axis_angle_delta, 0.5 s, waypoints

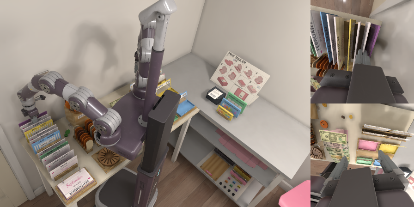R 206 -423 371, 0 1 -100, 1 -100 -1, 94. L 566 208 209, 0 0 -100, 94 -33 1, 3. Base. Camera -368 819 1434, 22 -67 -71, -89 -44 13

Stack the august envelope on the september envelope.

right position: 0.2 0.0 0.0; rotation: 0.09 0.98 0.18 0.1
left position: -0.1 0.1 4.0; rotation: -0.19 -0.98 0.08 0.8; gripper: 0.0
base: 0.0 0.0 0.0
